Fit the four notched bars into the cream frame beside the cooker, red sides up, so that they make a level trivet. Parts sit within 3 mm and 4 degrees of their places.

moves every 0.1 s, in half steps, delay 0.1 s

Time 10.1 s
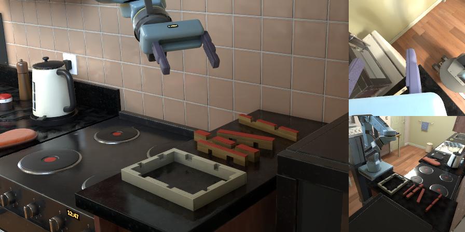C518 R495547457526550418404503472072e422500449

hold
R502504506
R508508516504498499500
R519518536508496497500
R527528554509494497500
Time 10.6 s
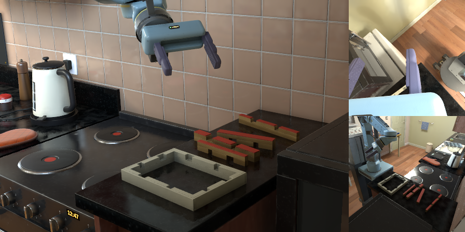C518 R496548460527552419404504471072e423501449

R537536572511492496500
R541542583514492493500e584528510
R542544587514490493500e585534515
R542544587515490495460e580536523
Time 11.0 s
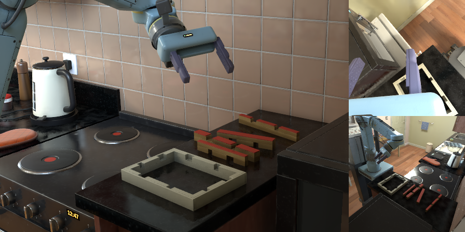C518 R504556476534558426406511466072e438505450

R544546591515490495460e574540530
R544546591515488495460e569542534
R543544589516488497500e563544536
R543544589518488496500e560546539
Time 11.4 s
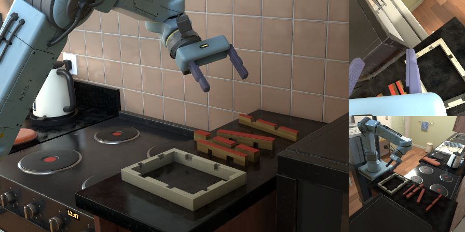C518 R514566496541564436410518460071e455514457

R543544589517488494460e556548540
R543544589517488494500e553550543
R543544589516488497500e547552545
R545544588516486497500e543554546
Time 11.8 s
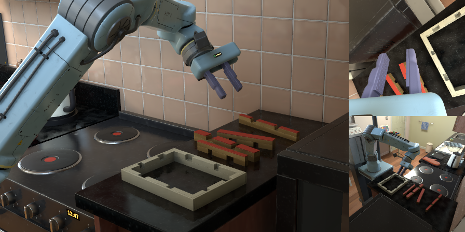C518 R523575515548570448414526456028e467524466

R545542588516486497500e539556546
R543542589516486497500e536558549
R543544589516486497500e529560549
R543544589518486496500e526562550
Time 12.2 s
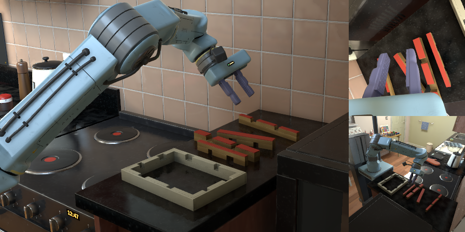C518 R532585535554575461419533451028e476537477

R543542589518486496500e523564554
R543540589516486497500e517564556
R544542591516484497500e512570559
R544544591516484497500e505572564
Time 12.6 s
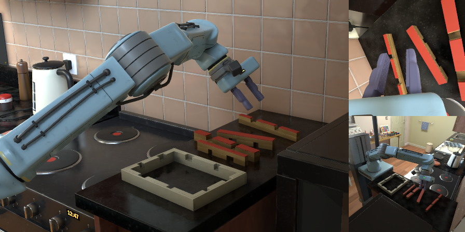C518 R541594554559577476425541448028e480551489

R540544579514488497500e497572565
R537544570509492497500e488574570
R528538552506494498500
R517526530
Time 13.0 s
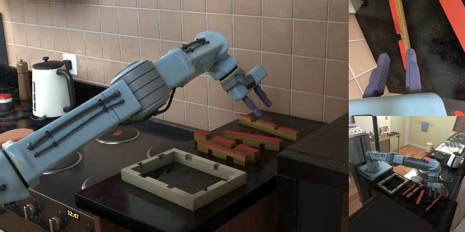C518 R549604571561578487429546446028e479567505

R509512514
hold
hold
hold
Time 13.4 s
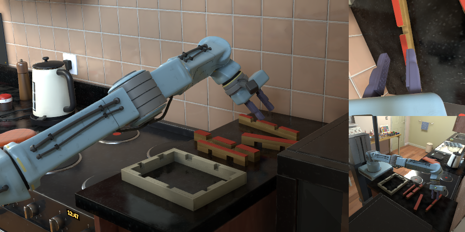C518 R551607574561578488430547446028e477574511

R500500500
R502508499
R504518501
R507528502
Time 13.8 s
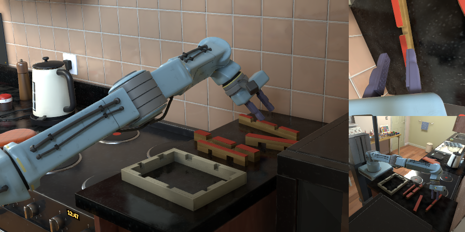C518 R551608574561578489430547446028e477574511

R508532504
R505528502
R503520503
R503510501
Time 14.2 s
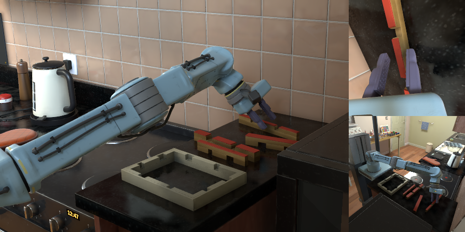C518 R552614575561578488430547446028e478577511

hold
hold
R500500500
R500500500500500500472
hold
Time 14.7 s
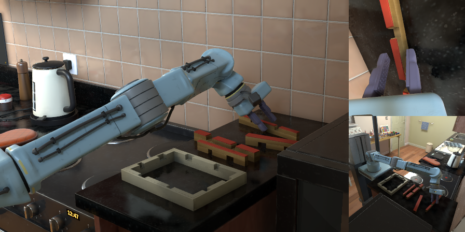C518 R552615575561578489430547446028e477578512

hold
hold
hold
hold
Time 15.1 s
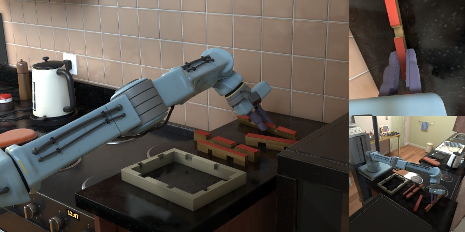C518 R552615575561578489430547446011e477578512

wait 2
R499490498
R496474495
R487444487
R478428480498498501500
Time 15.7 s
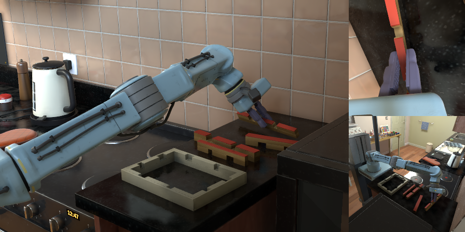C518 R552611574561578488430547446011e478576511

R469442464498498505500e517438445
R462468452494498508500e524442428
R457482443492498509500e522442423
R446488430491498511500e518438416
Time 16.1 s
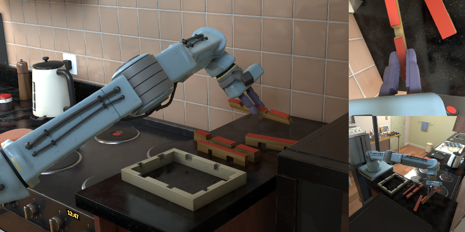C518 R545600566559580487430543443011e481563500

R437496420492496513500e515440408
R434498413490496514500e509444408
R432498411488496515500e503448415
R429498410488498515500e497452417
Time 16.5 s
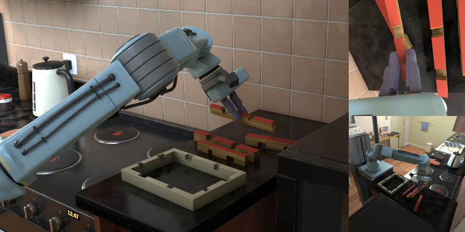C518 R531599548552583483428532438011e484550481

R429496410488498515500e492454420
R429496410488496515500e486456422
R431496409488496515500e482460424
R431498409488496515500e481464426
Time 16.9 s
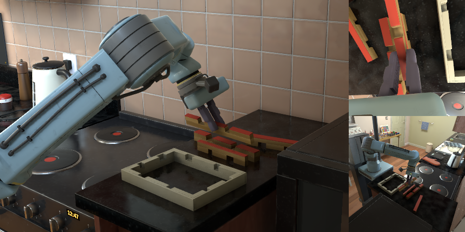C518 R516598529545586477428520434011e482540463

R430496412488496515500e478466429
R429496410488496515500e476466430
R432498413487496513500e475470433
R443514425491498511500e483484444
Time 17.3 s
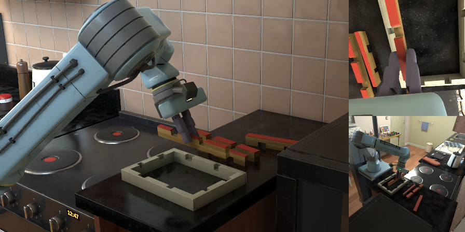C518 R501598509537588470429507430011e477532447

R454532440492498509500e497502459
R471538464
R486532484
R497518497
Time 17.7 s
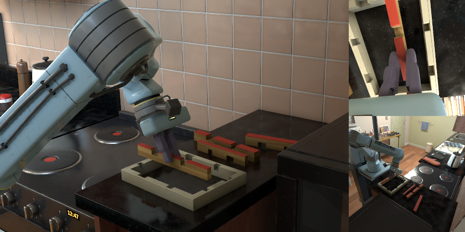C518 R492604498534588467429500429011e476531438

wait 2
R500500500
hold
R499502498
R497506499
R497510499498500501500
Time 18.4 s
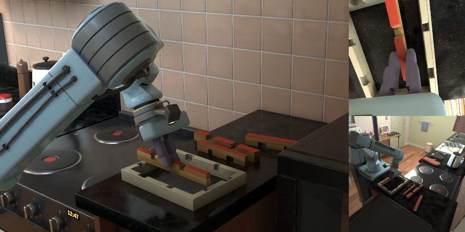C518 R492606498533588467429500429011e477532438

R500512500
R500514500
R500516500
R500516500
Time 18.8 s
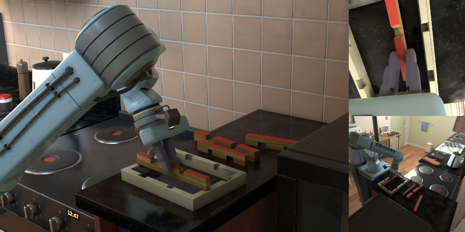C518 R492608497533588466429499429011e478533439

R500516500
R500510500
hold
hold
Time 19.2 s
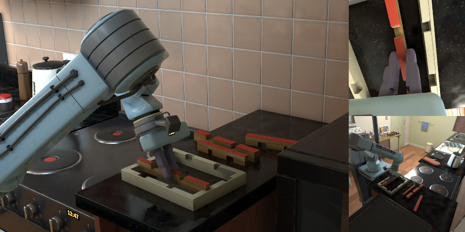C518 R492611497533588466429499429011e479535439

R500502500500500500513
hold
hold
hold
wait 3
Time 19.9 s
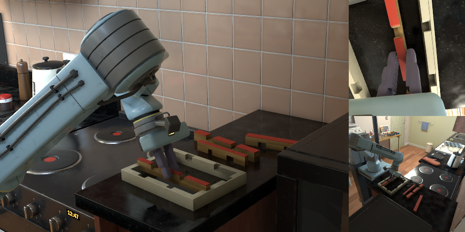C518 R492612497533588466429499429017e479535439

hold
hold
hold
R497488499e497498492
R495474498
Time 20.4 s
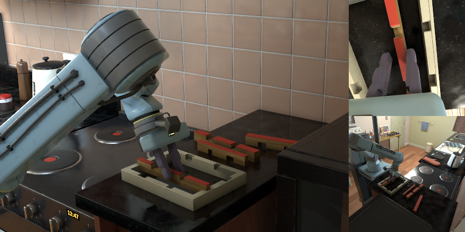C518 R492611497533588466429499429024e480535439

R500450500
R508434512
R525448542497502497500e484478539
R544476572494504494513e508502580
